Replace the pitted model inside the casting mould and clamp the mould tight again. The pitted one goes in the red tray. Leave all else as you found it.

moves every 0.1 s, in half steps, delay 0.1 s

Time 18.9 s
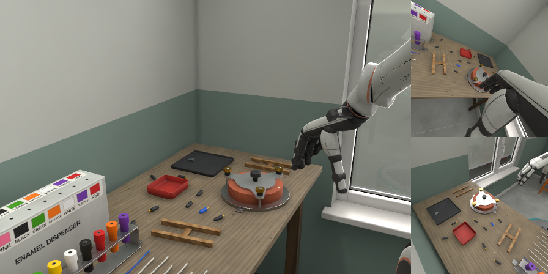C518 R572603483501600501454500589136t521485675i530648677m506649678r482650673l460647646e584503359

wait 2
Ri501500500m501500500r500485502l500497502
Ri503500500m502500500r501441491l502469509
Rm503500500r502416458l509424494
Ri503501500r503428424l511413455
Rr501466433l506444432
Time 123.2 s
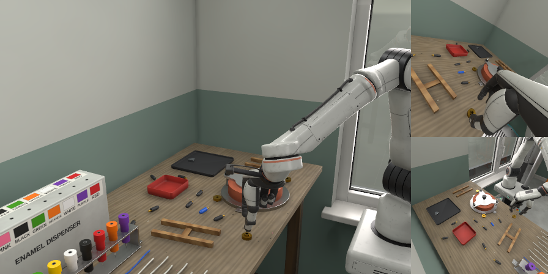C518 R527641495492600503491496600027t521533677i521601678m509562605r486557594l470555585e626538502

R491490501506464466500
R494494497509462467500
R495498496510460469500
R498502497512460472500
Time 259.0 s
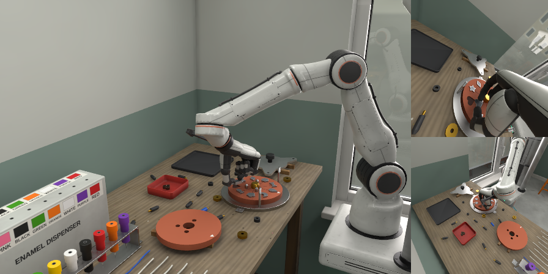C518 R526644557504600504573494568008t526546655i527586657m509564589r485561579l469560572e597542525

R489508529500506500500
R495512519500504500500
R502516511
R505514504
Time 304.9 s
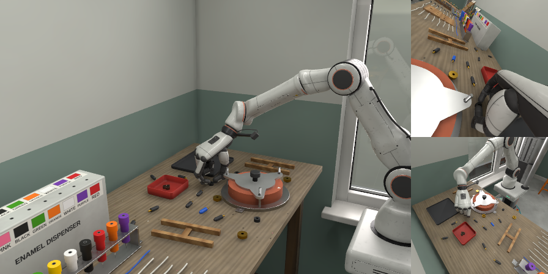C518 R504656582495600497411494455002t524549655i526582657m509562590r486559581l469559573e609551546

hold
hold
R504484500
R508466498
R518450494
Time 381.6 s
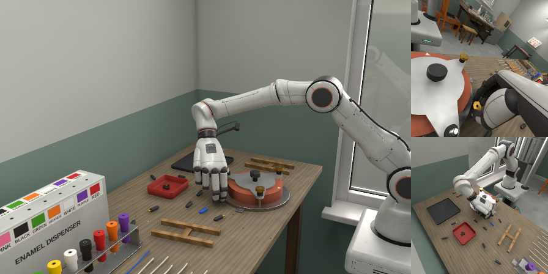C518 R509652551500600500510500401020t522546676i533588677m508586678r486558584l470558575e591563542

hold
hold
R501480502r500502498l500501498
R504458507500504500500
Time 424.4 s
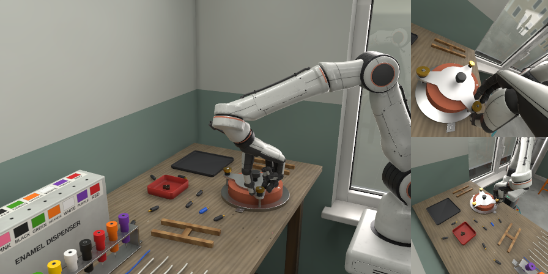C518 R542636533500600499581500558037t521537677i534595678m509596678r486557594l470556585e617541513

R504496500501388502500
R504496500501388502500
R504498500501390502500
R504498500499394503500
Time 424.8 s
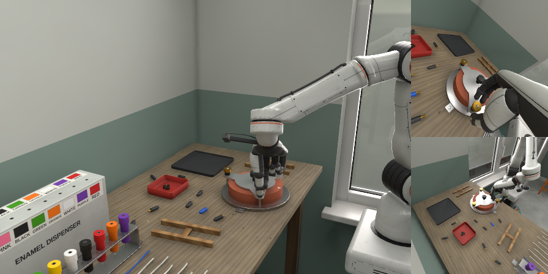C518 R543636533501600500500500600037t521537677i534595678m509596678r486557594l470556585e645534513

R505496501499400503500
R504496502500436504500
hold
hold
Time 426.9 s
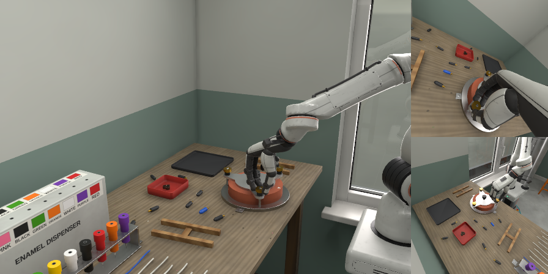C518 R543636533500600500445500584018t521547676i535588679m508584678r486557589l470557580e662535515

Ri497485495r500501496l500501497
Rt503526491i497484495m500489495r500501496l500501497
R501500502500518500500t503527491r500501496l500501497
R500500500500558500500t504527491r500501496l500501497
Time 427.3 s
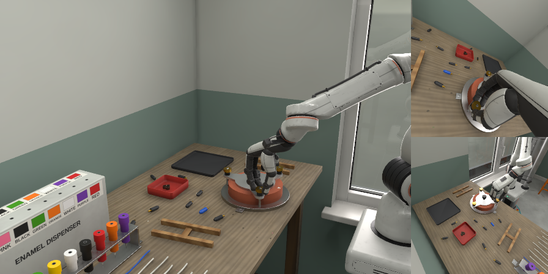C518 R543636533500600500446500584018t521547676i534588679m508584678r486557584l470558576e660535515

R500500500500592500500t504529490i497483494m500488494l500501497
R498500501499606498500t507532488i497482494m499485493r499502498
R498498501499610498500t511534488m499484493
R497498502501612497500t515533488i496483494r499502499
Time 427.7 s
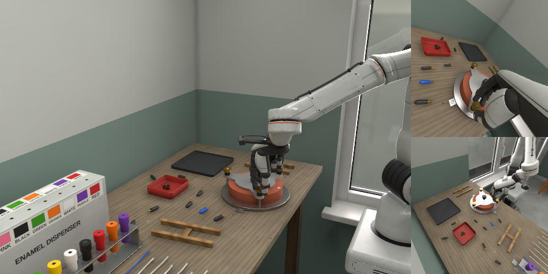C518 R543636533499600500500500600015t514548676i535585678m509583677r486558581l469559573e644534513

R497498502501614497500m500487494r500502499
R498498504499612498500t517533488
R498498504497614499500t521533488
R497498506497614499500
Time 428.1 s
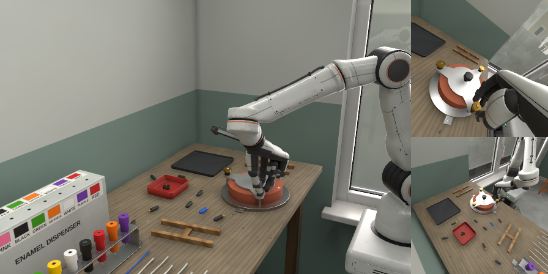C518 R543636533499600501574500568013t509550675i535585678m509583677r486561580l469559572e620540512

R494496510499600498500t514529490
R496496509497560499500
R496496514
R498496513499502503500
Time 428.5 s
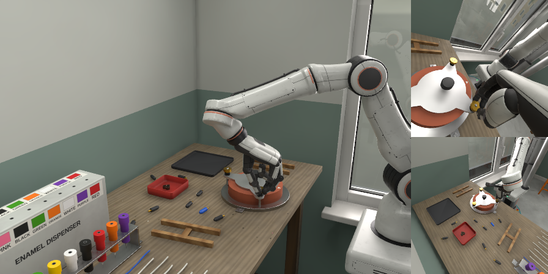C518 R543636532501600500600499506004t508557673i534586678m509577674r486561580l469559572e608545517

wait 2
Rt511516495i498489496m500495498
Rt503504499i499497499m500499499
Rt500499500i500501500m500501500
Rt501498500i500502500m500501500
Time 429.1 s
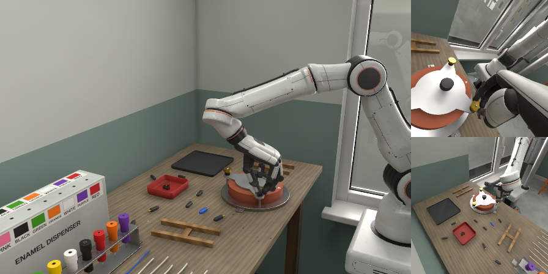C518 R543636532501600500600499505005t506556673i534586678m509578675r486561580l469559572e608545517

Rt502498500i500502500m500501500
Rt502498500i500502500m500501500
Rt506491502i500506500m500507501r500499502l500499502
R499498510t512483503i500509500m501514501r500498506l501496504
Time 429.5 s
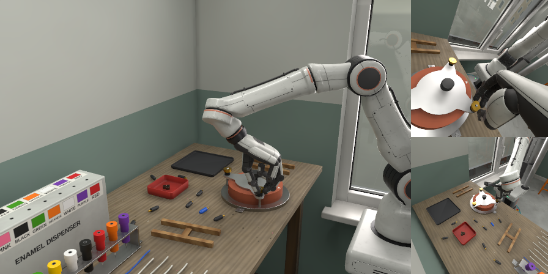C518 R542636533500600500600500505012t506553673i534589678m508582676r486561580l469559572e608545518

Rt516482503i499506499m501516501r500498505l501497507
Rt515487502i499502500r500498509l501499504
Rt505498501m500502501l501500503
Rt500503500i500499500r500499507l500500502
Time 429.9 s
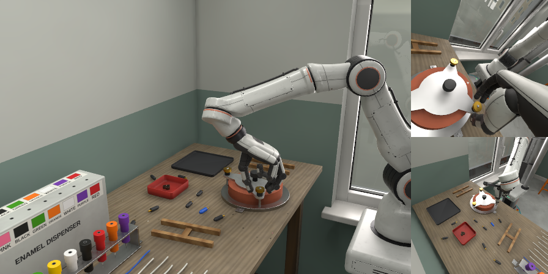C518 R542636534500600500600500506042t523534676i533596678m509599677r486558588l469556579e608545518

Rm500497501r500500503l500500502
Rr500500503l500500502
Rl501500502
Rl501500502
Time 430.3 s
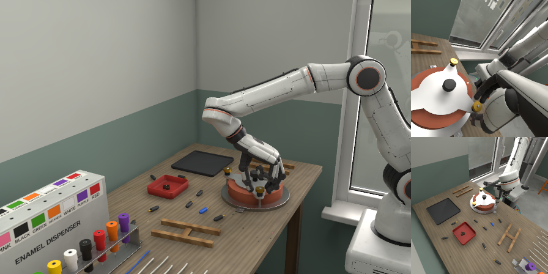C518 R542636533500600500600500506037t522538676i533595678m509596678r486557594l470556582e608545518

Rl500500503
Rl500500502
Rl500500502
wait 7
R504480502t500497500i500503500m500503500
R506464506500496500500
R515464521500486500500
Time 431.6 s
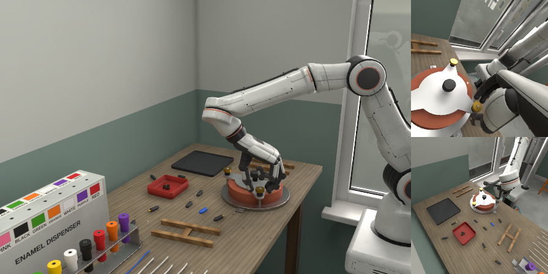C518 R542634534500600500600500506039t521536676i533596678m509597678r486557594l469556585e609544518

R526472540500474500500
R539480558500462500500
R544484567500454500500
R546488570502452499500
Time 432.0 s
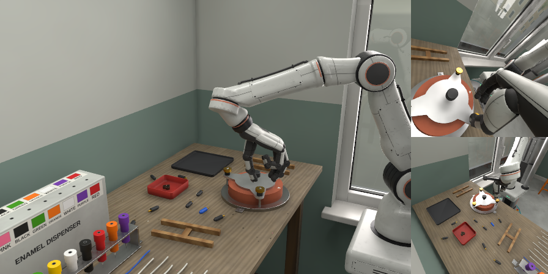C518 R548628543500600499596501528042t521535676i533598678m509598678r486557594l469556585e619540518

R547492572502452499500
R545494573502452499500
R546494570503452501500
R543498565503456501500
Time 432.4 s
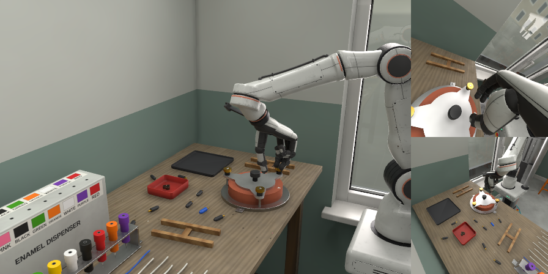C518 R556627557500600499582501557042t521535676i533598678m509599678r486557594l469556585e630536518

R539500558502462499500
R528504544502472499500
R516504528503482501500
R508504514
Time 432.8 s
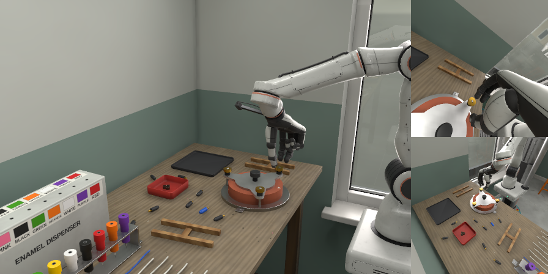C518 R564627569500600498562501579042t521535676i534598678m509599678r486557594l469556585e644534516

hold
R502500499502500499500
hold
hold
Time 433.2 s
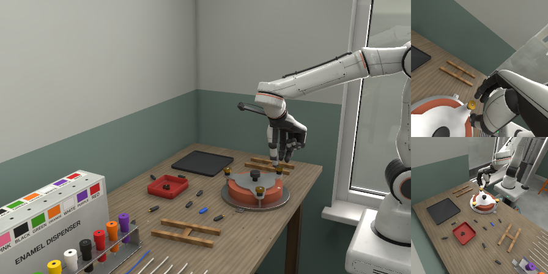C518 R565628570500600499560501580042t521535676i534598678m509599678r486557594l469556585e645534516

hold
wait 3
R501514513
R501530522
R501538518
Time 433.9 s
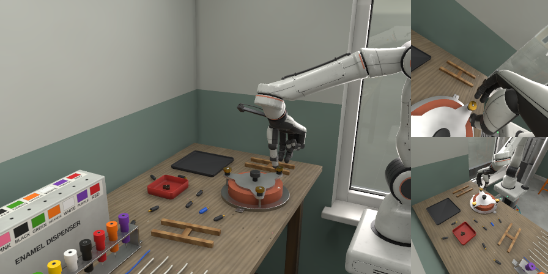C518 R565631573500600500560500580042t521535676i534598678m509599678r486557594l469556585e643534516

R501532506
R503520501
hold
hold
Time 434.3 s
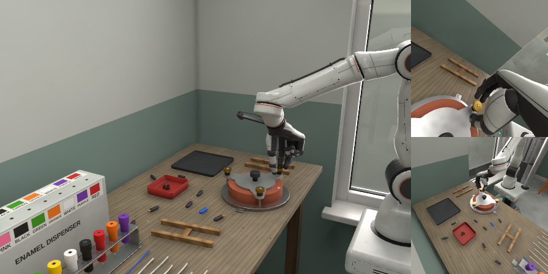C518 R565636574500600500560500580042t521535676i533598678m509599678r486557594l469556585e641535517

hold
hold
R520500507t500505500i500496500m500495500
R533498517
R504498530i500496500
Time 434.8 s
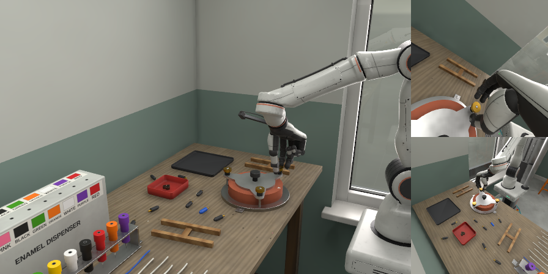C518 R568636575500600499560501580040t521533677i534595678m509595678r486557594l469556585e644534516

R463500536t501512497i500498499m500497498r500500499l501500499
R447500508502500499500t504528493i499492497m499492496r500500496l501500496
R464500466t505537489i498487496m499487494
R520498435t503527491i498487496m499487495r500500496l501501496
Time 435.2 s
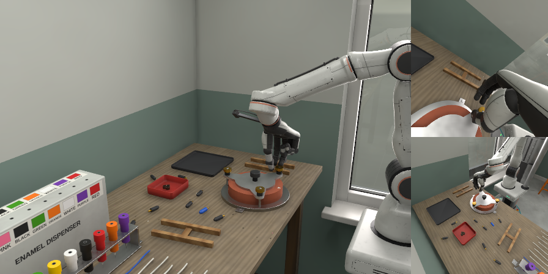C518 R561636577500600500560500580018t522550673i533589676m509589675r486557591l470556582e637535518

R569500432t501513496i499492499m499487496r500500496l501501496
R565504480t493473508i502511504m499495500r500500503l500500503
R545512525t485468509i499508503r500500503l500498504
R495518554t485472506i500511504
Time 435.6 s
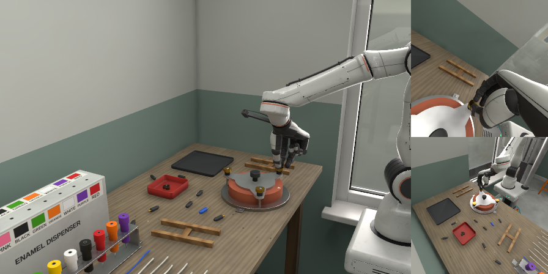C518 R569633574498600502559500581021t526548674i534590677m508590677r486557591l470556582e647534515

R457520549t489478504i500504501m501504501r499500503l500500502
R447520508t496483503i500499500
R462520462t504485503m500501500
R517510434t506500500
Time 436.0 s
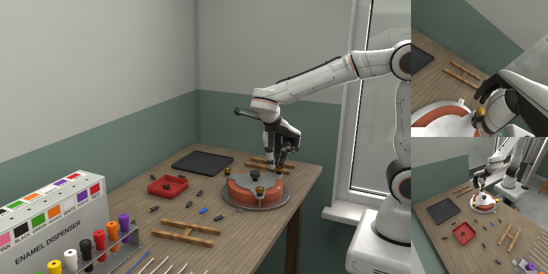C518 R560636576500600499560500580047t514526678i534594678m509595678r486557594l470556584e637535518

R569498436t506511499
R563498489t505513499m499491498
R523500547t503509499i498492498
R478500569m500499500
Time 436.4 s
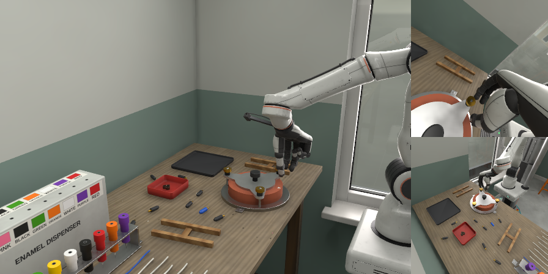C518 R570636573499600500560500580034t520538677i534593678m509592678r486557594l470556584e646534515

R451500552m500501500
R446498511t507507499i500501500
R464500466t506510498
R518498436t501503499
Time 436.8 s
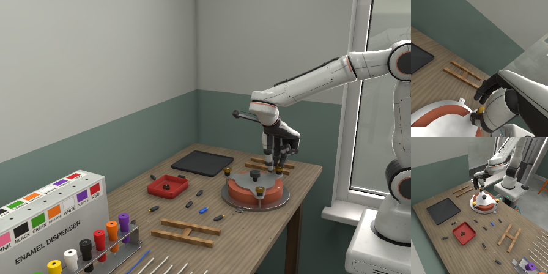C518 R560636576501600500560500580033t522540676i533593678m509595678r486557594l470556584e637535518

R569498436t499500500
R563500489t499499501m500491498
R523502547i499492499m500497500
R478500569m500499500
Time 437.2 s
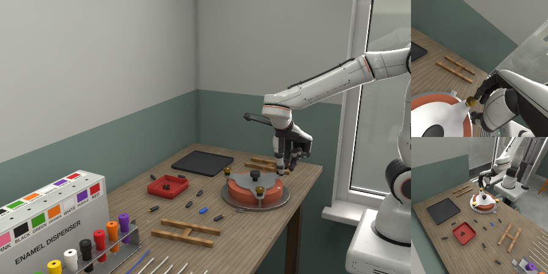C518 R570636573499600500560500580032t521540677i533593678m509592678r486557594l470556584e646534515

R451500552i500499500m500501500
R446500511t507507499
R464500466t505509498i500501500
R520498435t501502499
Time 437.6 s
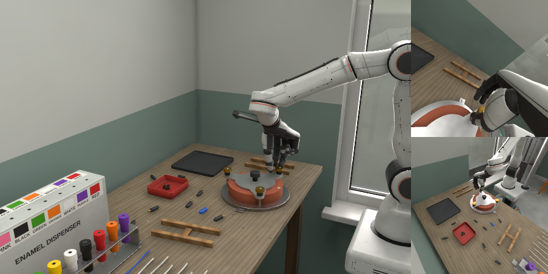C518 R560636576501600500560500580032t522540677i533592678m509595678r486557594l470556584e637535518

R565498434
R543500479m499491498
R494502529i498491498m500497499
R477502539i499494499m500499500
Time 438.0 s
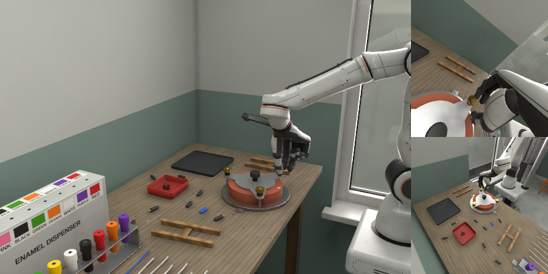C518 R567636572500600501560500580032t522541676i534596678m509592678r486557594l470556584e643534516

R490500518m500501500
Ri500499500
R503498501i500501500
Rt499499500
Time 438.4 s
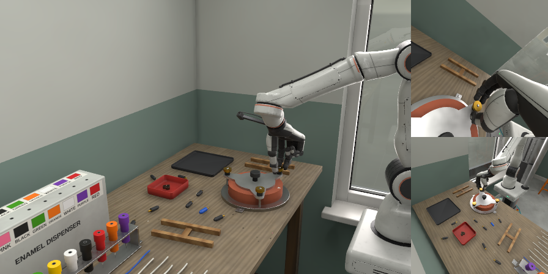C518 R565636574500600500560500580031t522541676i533592678m509593678r486557594l470556584e641535517

hold
Rt500501500i500498500m500498500
Rt500504500i500496500m500495500
hold
Ri500496500m500495500
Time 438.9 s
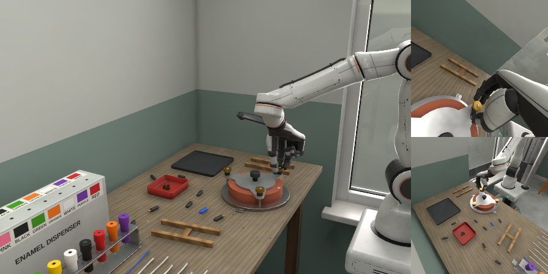C518 R565636574500600500560500580025t521543676i533589678m509589678r486557594l470556584e641535517

Rt500503500i500496500m500495500
Rt500498500i500499500m500501500
Rt501510498i499496499m500495498r500500498l500500499
Rt502523493i498490496m499490495r500500496l501500496
Rt503532488i498485494m499485493r500500496
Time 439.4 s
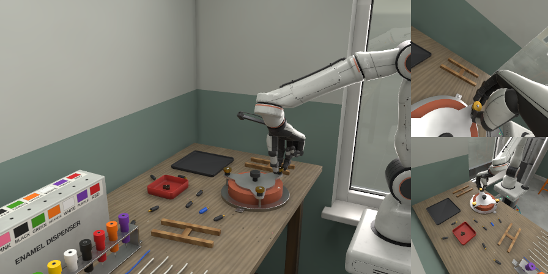C518 R565636574500600500560500580022t522544676i533588678m509588678r486557593l469556584e641535517

Rt503530489r500500496l501501496
Rt503530489i498484495m499484494r500500496l501501496
Rr500501496
R501498502500508500500r500501496l501501497
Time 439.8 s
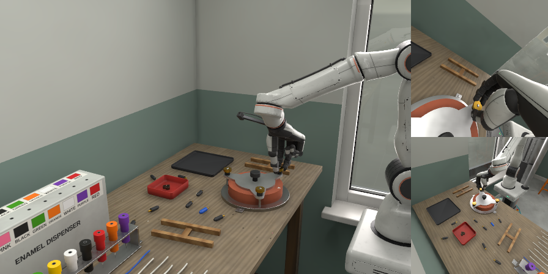C518 R565636574500600500560500580019t522546676i534587677m508587677r486557588l470557579e641535517

R501498502500546500500r500501496l500501497
R501498502500588500500
R500498500500610500500t503524492i498489496m500487494r500501496l500501497
R500498500498612501500t505523492i498491497l500501497
